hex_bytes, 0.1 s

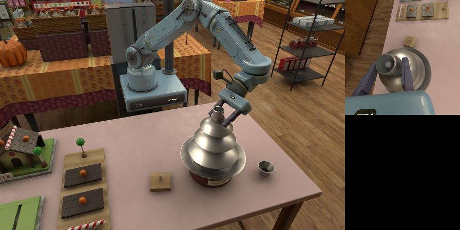R 128 427 598, -69 57 -43, -53 0 85, 52. Base. Camera 676, 0 59 81, 100 0 0

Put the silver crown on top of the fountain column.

7FE8057EB800800800000800800800
